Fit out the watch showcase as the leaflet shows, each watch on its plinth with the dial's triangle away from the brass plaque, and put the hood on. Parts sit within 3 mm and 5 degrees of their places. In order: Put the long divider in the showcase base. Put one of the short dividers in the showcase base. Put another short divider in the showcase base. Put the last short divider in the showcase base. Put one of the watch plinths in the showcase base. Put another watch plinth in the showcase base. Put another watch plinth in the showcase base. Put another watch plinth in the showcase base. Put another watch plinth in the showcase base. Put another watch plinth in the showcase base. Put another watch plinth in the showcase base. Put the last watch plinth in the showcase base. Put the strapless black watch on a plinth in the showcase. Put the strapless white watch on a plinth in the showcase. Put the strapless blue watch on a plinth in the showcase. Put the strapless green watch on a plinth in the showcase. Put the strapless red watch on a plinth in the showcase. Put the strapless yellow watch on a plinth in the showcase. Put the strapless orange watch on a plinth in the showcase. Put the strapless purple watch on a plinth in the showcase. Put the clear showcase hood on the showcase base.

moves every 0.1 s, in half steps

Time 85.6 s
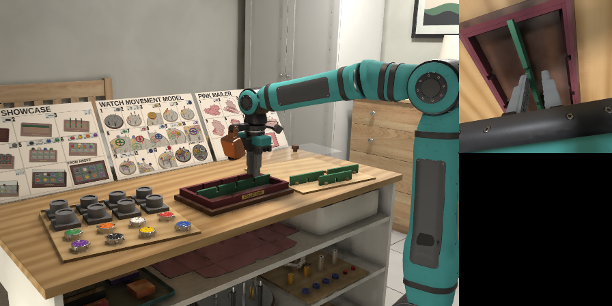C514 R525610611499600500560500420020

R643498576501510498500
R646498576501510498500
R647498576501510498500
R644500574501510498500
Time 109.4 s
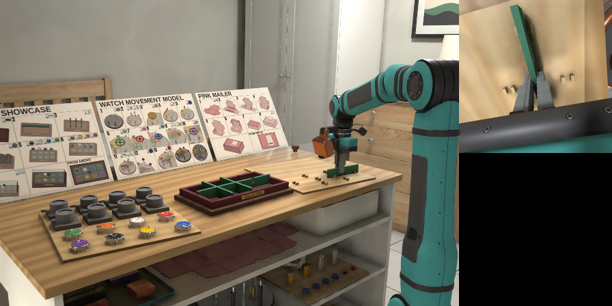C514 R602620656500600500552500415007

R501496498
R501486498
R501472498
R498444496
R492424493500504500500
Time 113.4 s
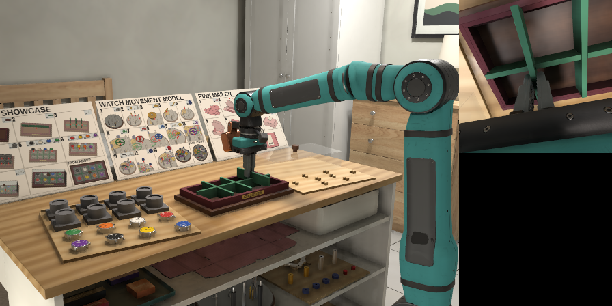C514 R519613617500600500423500436007

R500516497
R500524497
R500526497
hold
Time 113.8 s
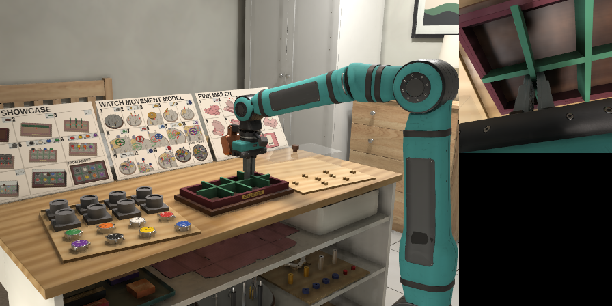C514 R519616617500600500423500437007

hold
hold
hold
R501500498500500500540
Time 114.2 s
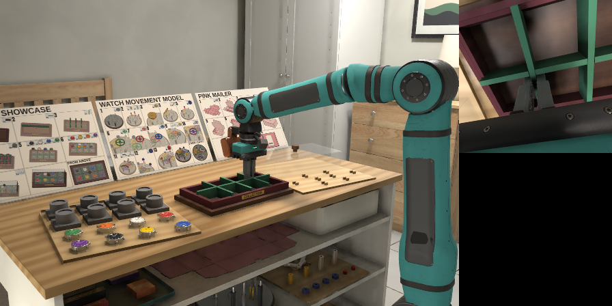C514 R519617617500600501423500436007

R501500498500500500540
R501498498500500500538
hold
hold
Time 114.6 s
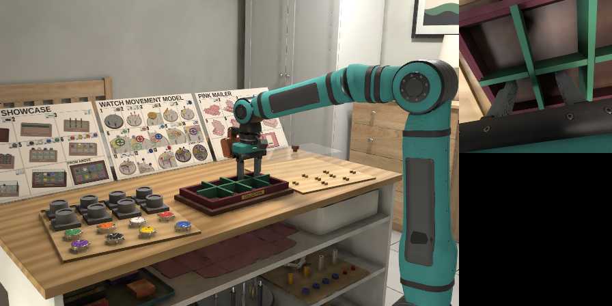C514 R519618617500600500423500436059

R501486498
R501474498
R500458497
R495452493
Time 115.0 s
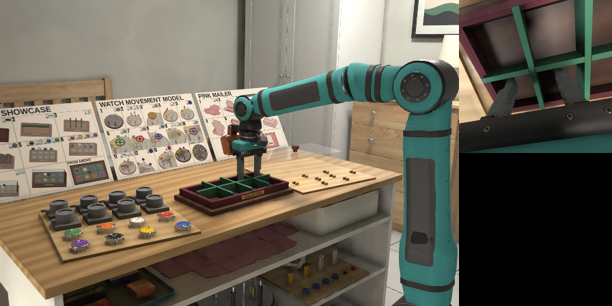C514 R519615617500600500423500436059

R480460484500496500500
R460476470500490500500
R428490449500482500500
R401496428500474500500
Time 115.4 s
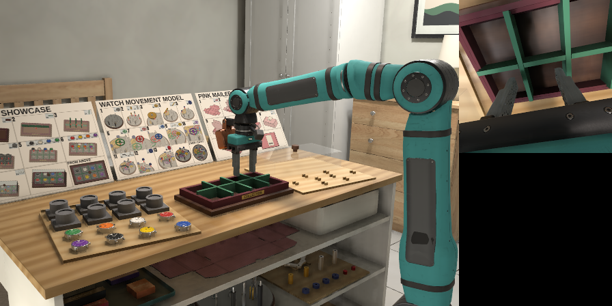C514 R513610614500600501426500433059

R379498413500468500500
R367498405500466500500
R361498402500466500500
R360498401498466501500
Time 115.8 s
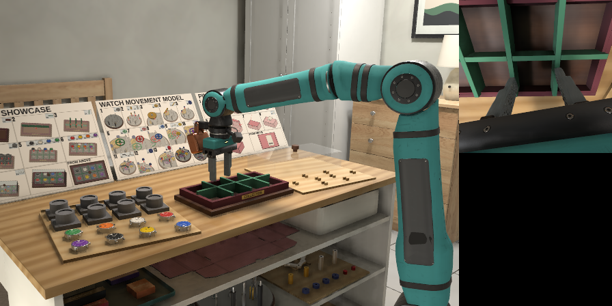C514 R493610599501600501439501421059

R360498401498464501500
R360498400498464501500
R362498400498464501500
R363500402498466501500
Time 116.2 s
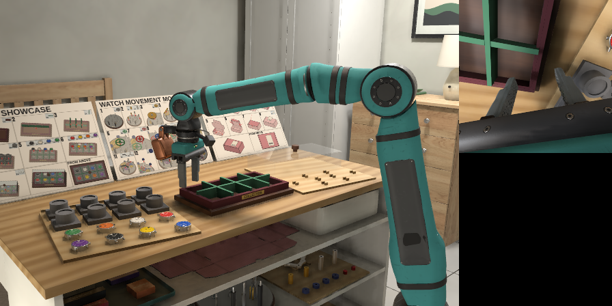C514 R470610583501600501456501410059

R377502413498470501500
R396504425499474503500
R427504449499482503500
R457502468499488503500
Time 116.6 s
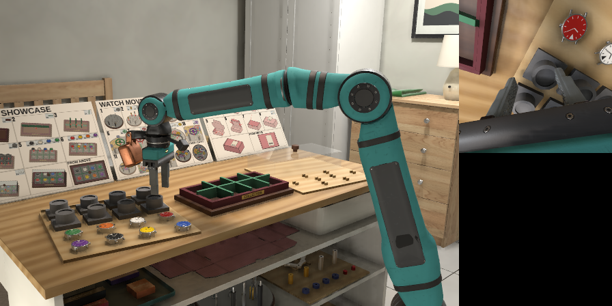C514 R452611570500600501471501404059

R481500485
hold
hold
R502498499500500500500
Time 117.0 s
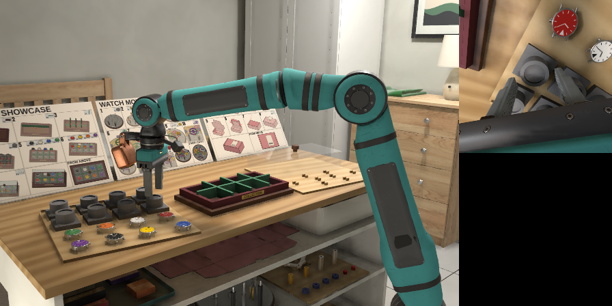C514 R449611569500600500473500404059

R502498501
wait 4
R502498501
R503498503
hold
hold
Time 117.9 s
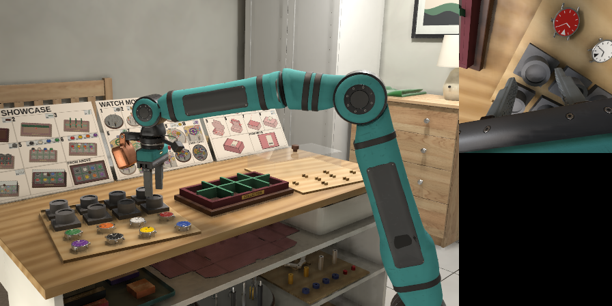C514 R449611569500600500473500404059

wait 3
R502502499
R502508499
R502520499
R502528499
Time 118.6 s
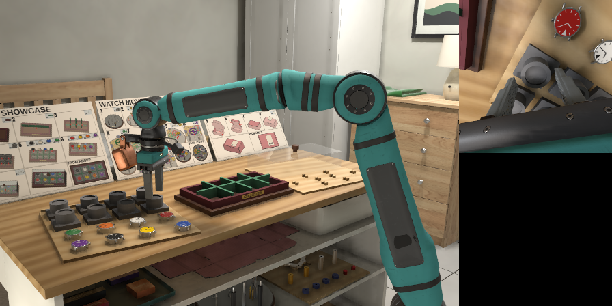C514 R449613569500600500473500404059

R502526499
R502520499
hold
hold
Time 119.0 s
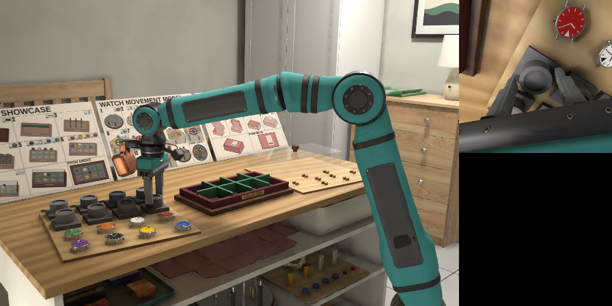C514 R449617569500600500473500404059

hold
hold
R502496499500500500484
hold
hold
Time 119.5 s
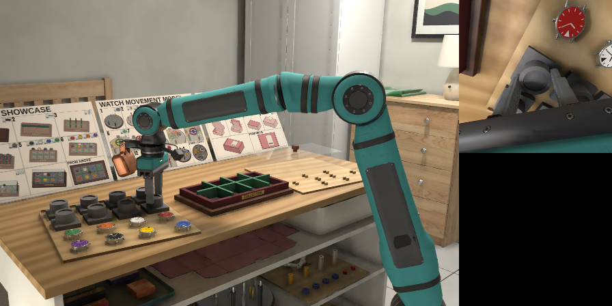C514 R449617569500600500473500404047

hold
R502492501
R502480501
R504458501
R507430502
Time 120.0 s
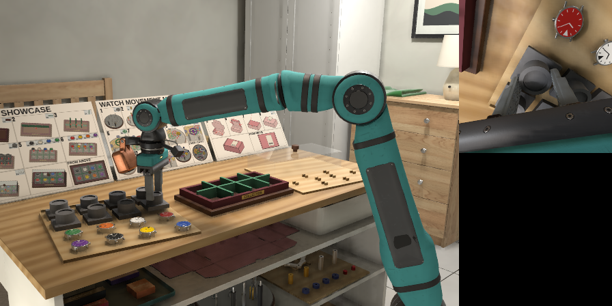C514 R449613569500600500473500404047

R520422511500498500500
R537434529
R564458551500496500500
R593478574500494500500
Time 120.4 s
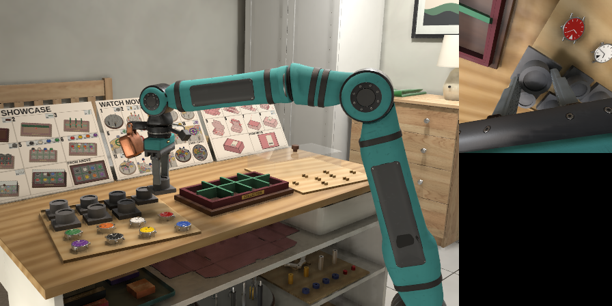C514 R455603574500600500474500403047

R615488589500492500500
R629494599500492500500
R635496603500492500500
R635498604502492500500
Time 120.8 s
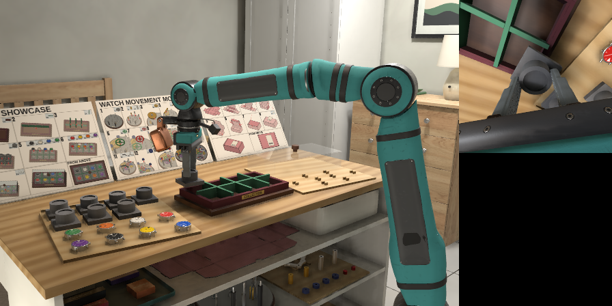C514 R476603590500600500479500402047

R634498605502490500500
R635498604502490500500
R635498604502490498500
R635498604502492498500
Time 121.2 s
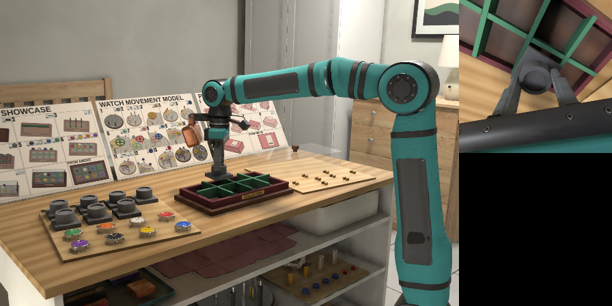C514 R497603607500600500484500401047

R633496601502492498500
R629498597500492500500
R614500587500492500500
R592504568
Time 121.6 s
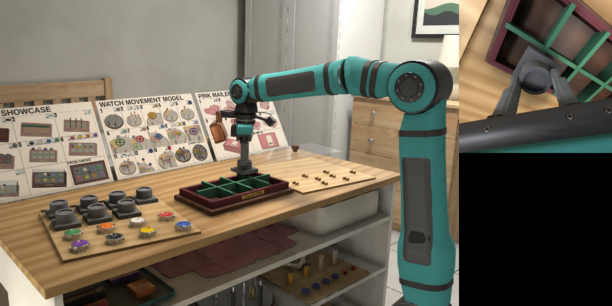C514 R517603623499600499489499401047

R562508547502496498500
R535510526
hold
hold
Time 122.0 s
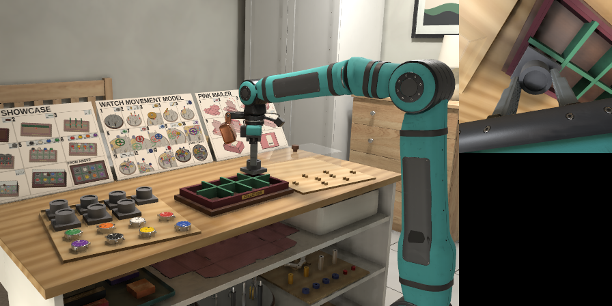C514 R523605628500600500490500401047

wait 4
R500498496
hold
hold
hold
R502498496
R502502496
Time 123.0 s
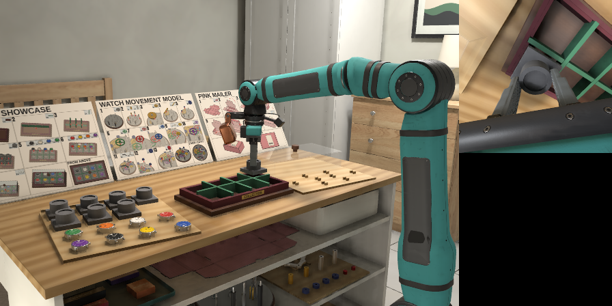C514 R523605627500600500490500401047

R502506496
R500510498
R500514496
R499516494
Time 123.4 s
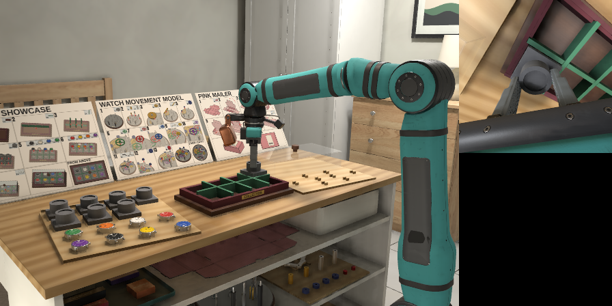C514 R523606627500600500490500401047

R501520494
R502524496
R502528498
R502528498
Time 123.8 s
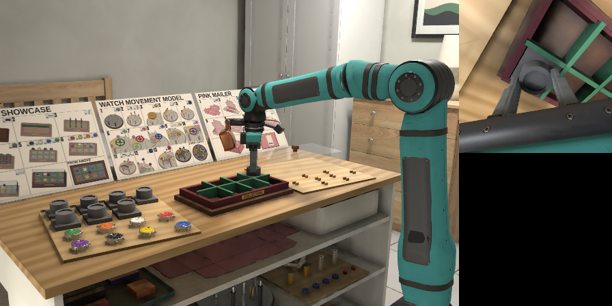C514 R523611627500600500490500401047

R502522498
R502514498
hold
hold
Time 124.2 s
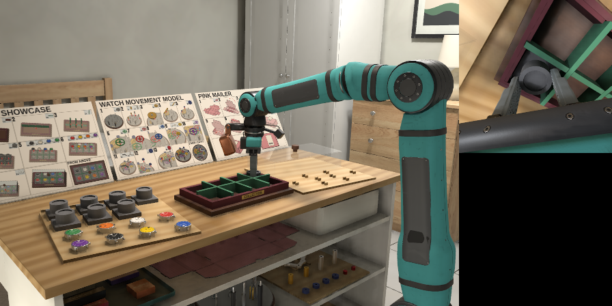C514 R523614627500600500490500401047

R500500498
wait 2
R500500498500500500514
R500500498500500500506
hold
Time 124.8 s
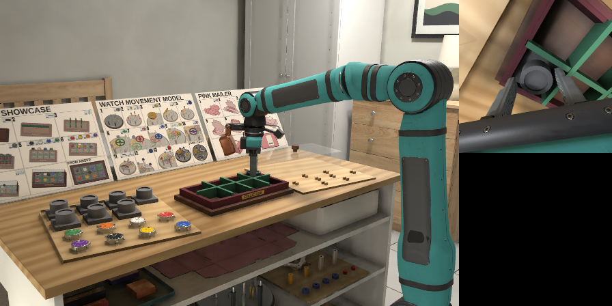C514 R523614627500600500490500401054

hold
R502492498
R502482498
R500470498
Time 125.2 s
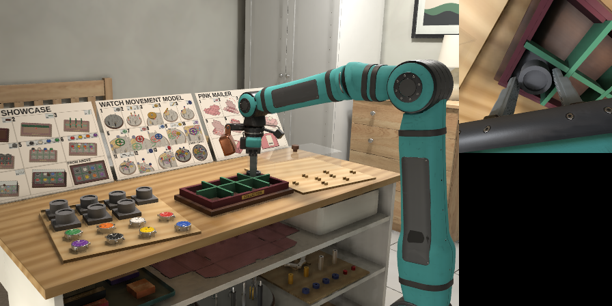C514 R523614627500600500490500401053

R498462496
R487464491
R468476483
R438488468500502500500
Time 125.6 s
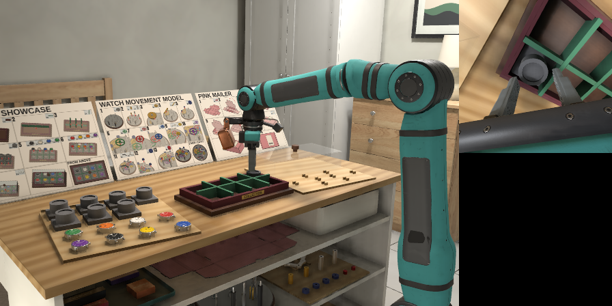C514 R521609626500600500490500401053

R407496454500506500500
R381498442500508500500
R366496435500508502500
R360498431500508502500
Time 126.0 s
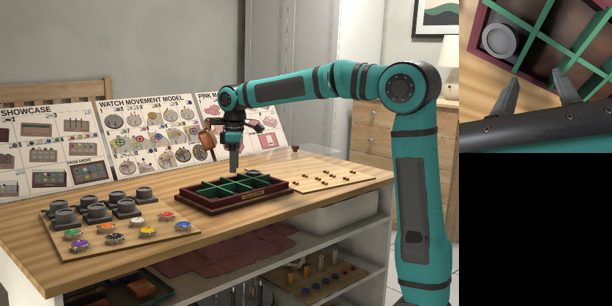C514 R504608618501600500486501401053

R357496429500508502500
R356498429500508500500
R353498429500508500500
R354498430498510502500
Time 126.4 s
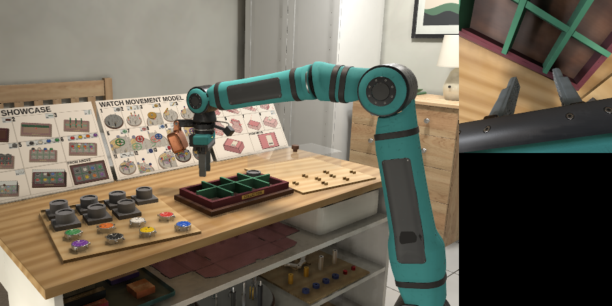C514 R480608607501600501482501402053

R355498430498510502500
R356498431498510502500
R356498431500508502500
R366504437500508502500
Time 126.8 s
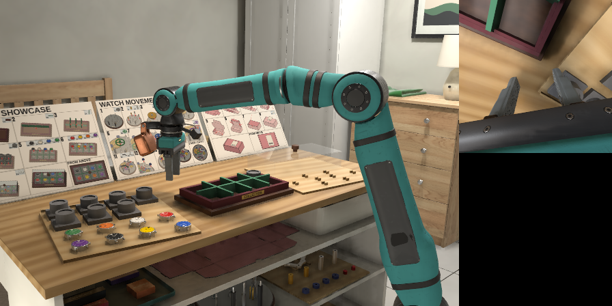C514 R457608596500600501476501403053

R385508444
R414512456498504500500
R445512473
R471508485
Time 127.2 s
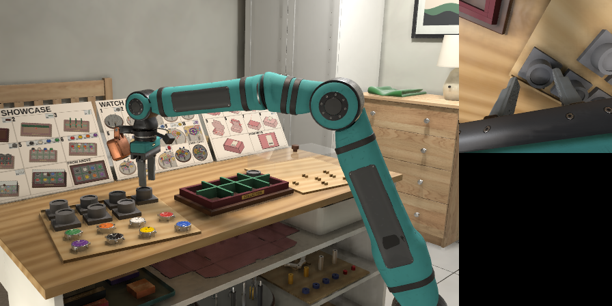C514 R440610588501600500474501404053

R490504494501502502500
hold
hold
hold
